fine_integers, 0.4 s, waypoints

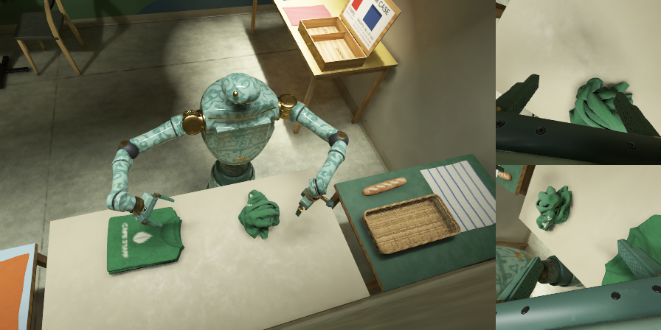R 432 -435 1096, 13 70 -70, 64 -60 -49, 110. L 533 213 1031, 0 0 -100, 49 -87 0, 110. Base. Camera 945 -298 2293, -47 20 -86, 27 96 8
43229,-43483,109623,-22757,-7579,-4817,11000,53298,21275,103149,30371,7931,32,11000,0,0,0

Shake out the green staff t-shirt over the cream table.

49801,-30417,101998,-22953,-4250,-814,11000,53311,21316,103082,30367,7929,17,11000,24,2,1
